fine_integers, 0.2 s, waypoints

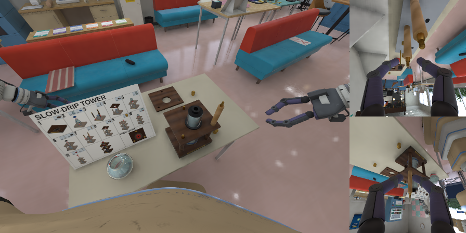R 358 -303 301, 18 55 -82, -95 32 0, 19, tips 0 -18 146, 0 18 147. L 457 556 169, 42 -39 -82, 68 73 0, 39, tips 0 28 146, 0 -27 146. Base. Head 4 54. Camera 94 6 635, 58 4 -81, 7 -100 0
35833,-30289,30073,-15182,21139,4813,1932,0,-1813,14586,0,1780,14673,45697,55573,16869,9326,23814,-2968,3910,0,2840,14559,0,-2730,14625,0,0,0,705,9428

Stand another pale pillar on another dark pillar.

35815,-30282,30082,-15178,21129,4826,1919,0,-1815,14582,0,1728,14667,46199,55106,14760,9303,23795,-2926,3165,0,2429,14559,0,-2322,14625,-13,20,-3,699,9417
